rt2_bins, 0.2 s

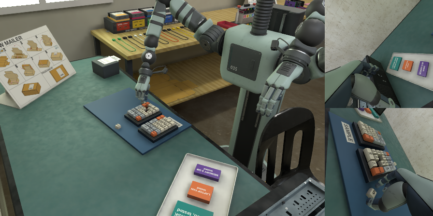R 411 -310 34, -1 0 -100, 88 48 -1, 17, tips 12 18 105, 13 60 106, 5 36 62, -8 34 55. L 440 280 309, 0 0 -100, -100 0 0, 81, tips 13 10 103, 18 -89 104, 3 -89 105, -11 -90 102. Base. Camera 1069 532 686, -57 -62 -55, -74 67 2

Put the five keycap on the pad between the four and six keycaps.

0 131 127 128 128 128 130 200 128 128 128 128 128 128 128 128 128 128 128 128 128 128 128 128 128 128 0 128 128 128 128 128 128 128 128 128 128 128 128 128 128 128
